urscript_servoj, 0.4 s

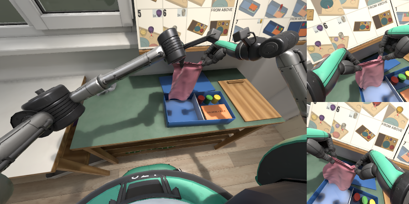R joints 9 53 11 123 60 -67 32, 496 -288 284, 23 38 -90, 97 -7 22, 0, tips 14 42 122, 19 54 124, 6 45 63, -10 43 56, -22 42 51. L joints 69 3 -68 96 21 -78 81, 503 -191 283, 17 -40 -90, -97 6 -21, 0, tips 16 -42 126, 18 -55 127, 6 -45 63, -11 -43 55, -22 -42 50. Torso joints 282. Base. Head -8 49. Camera 113 -11 567, 58 -9 -81, -14 -99 1
servoj([0.1513, 0.9295, 0.1948, 2.1490, 1.0422, -1.1633, 0.5634]) # right
rq_move(255) # right
set_thumb([0.014, 0.042, 0.122]) # right
set_index([0.019, 0.054, 0.124]) # right
set_middle([0.006, 0.045, 0.063]) # right
set_ring([-0.010, 0.043, 0.056]) # right
set_little([-0.022, 0.042, 0.051]) # right
servoj([1.2042, 0.0596, -1.1851, 1.6771, 0.3673, -1.3678, 1.4063]) # left
rq_move(255) # left
set_thumb([0.016, -0.042, 0.126]) # left
set_index([0.018, -0.055, 0.127]) # left
set_middle([0.006, -0.045, 0.063]) # left
set_ring([-0.011, -0.043, 0.055]) # left
set_little([-0.022, -0.042, 0.050]) # left
set_torso([0.282])
set_base([0.000, 0.000, 0.0000])
set_head([-0.1405, 0.8558])

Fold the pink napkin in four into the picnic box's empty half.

set_thumb([0.017, 0.057, 0.116]) # right
set_index([0.019, 0.039, 0.118]) # right
set_ring([-0.011, 0.043, 0.056]) # right
set_little([-0.021, 0.041, 0.051]) # right
servoj([1.2038, 0.0611, -1.1843, 1.6788, 0.3676, -1.3679, 1.4061]) # left
set_thumb([0.017, -0.065, 0.117]) # left
set_index([0.020, -0.031, 0.117]) # left
set_middle([0.006, -0.044, 0.063]) # left
set_little([-0.021, -0.041, 0.051]) # left
set_head([-0.1424, 0.8531])
